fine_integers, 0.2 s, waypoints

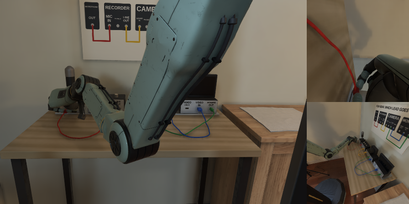R 716 -418 837, 37 -67 -65, 91 40 11, 1, tips 22 41 128, 26 68 131, 8 54 76, -13 51 67. Base. Camera 60 289 1163, 32 -90 -30, -94 -34 3
71610,-41817,83666,13175,19082,-4772,102,2220,4081,12836,2648,6803,13078,810,5384,7598,-1350,5139,6725,0,0,0

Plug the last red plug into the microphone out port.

71879,-42322,83645,13120,19141,-4662,0,2453,5730,11988,2739,5251,12187,810,5304,7646,-1348,5143,6716,-5,0,0
